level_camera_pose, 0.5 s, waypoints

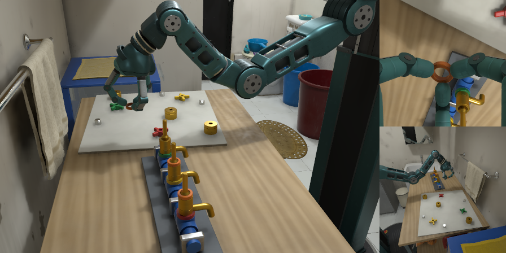R -147 358 797, -15 99 -2, 99 15 2, 22, tips 0 -20 136, 16 9 136, -16 9 136. Base. Camera 504, 0 46 89, 100 0 0
R463589449485599498599515502022t500500500i500500500m500500500 B500500500

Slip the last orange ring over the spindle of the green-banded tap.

R485584429486599498599514503007t500506497i493494495m507494495
